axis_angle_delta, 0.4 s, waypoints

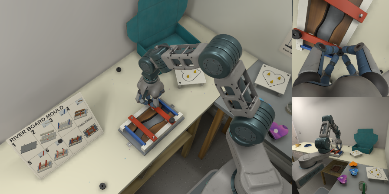R 589 13 69, 1 0 -100, 97 -26 1, 21, tips 0 -21 156, 20 0 156, 0 20 157, -20 0 156. Base. Camera 111 435 1049, 43 -35 -83, -65 -76 -1

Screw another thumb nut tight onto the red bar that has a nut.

position: 1.5 0.6 2.3; rotation: 0.07 -0.49 -0.87 7.3; gripper: 4.0; thumb: 0.0 -1.0 0.1; index: 1.0 0.0 0.1; middle: 0.0 1.1 0.0; ring: -1.0 0.0 0.0
base: 0.0 0.0 0.0
